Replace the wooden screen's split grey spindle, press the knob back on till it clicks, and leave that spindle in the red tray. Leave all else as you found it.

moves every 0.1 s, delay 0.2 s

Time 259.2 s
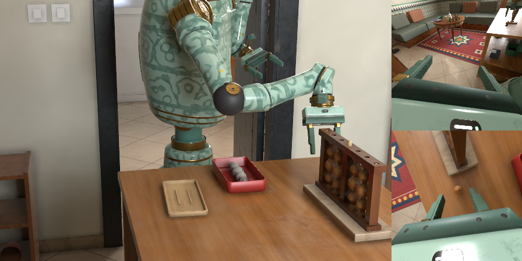C517 R592643652504589455400500492060e524602649 L578621854565531430424530443110e550533891

R500501500500500499486
R500507497
R500514493
R500520491500501500500
R500524491
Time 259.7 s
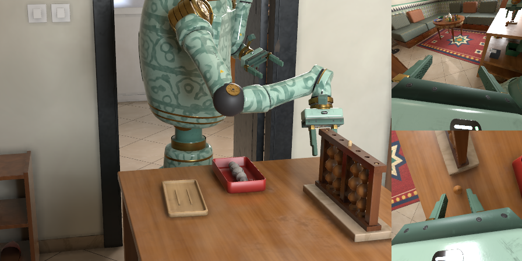C517 R592646652504589455400500491046e523603649 L578621854565531430424530443110e550533891

R500524494
R500521497
R500518499
R500514500
R500508500
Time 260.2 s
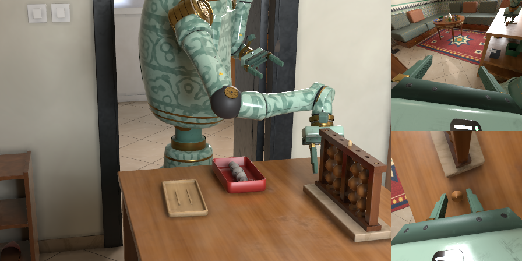C517 R592658648504589455400500492046e522605650 L578621854565531430424530443110e550533891

R499502500500500499460
R499500500500500500460
R500499499500500500466
hold
R500498500
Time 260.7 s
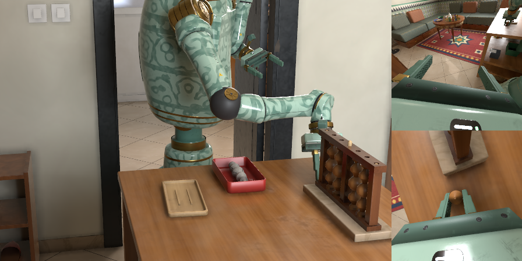C517 R592661648504589455400500491026e521605651 L578621854565531430424530443110e550533891

R499491500
R499481500
R500469500500498500500
R501460501500496500500
R501451500500494500500
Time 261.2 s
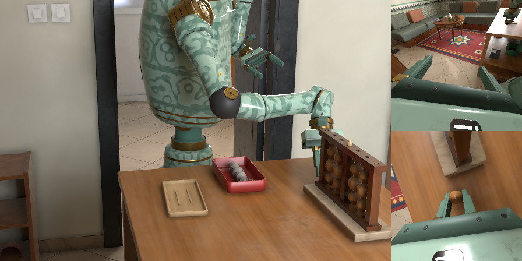C517 R592655648505589455400501491026e521603649 L578621854565531430424530443110e550533891

R501445500500492501500
R501441498500490501500e506473482
R500441494500489501500e504458474
R499447482501489501500e496456473
R497453469501489501500
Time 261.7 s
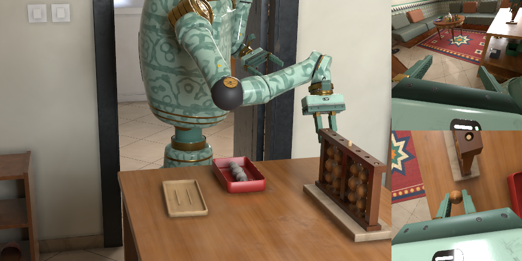C517 R593626648512589456403501476026e523590639 L578621854565531430424530443110e550533891

R496466457500488500500
R496480448500489500500
R496491443500490500500
R496497443499490499500
R496499447499491499500
